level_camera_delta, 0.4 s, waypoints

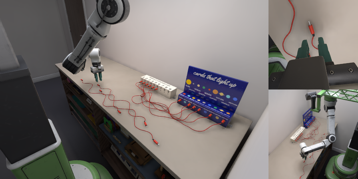R -301 511 1063, 0 100 -1, 78 0 62, 25. Base. Camera 576, 0 50 87, 100 0 0

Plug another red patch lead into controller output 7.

R493552508501487500500 B500500500
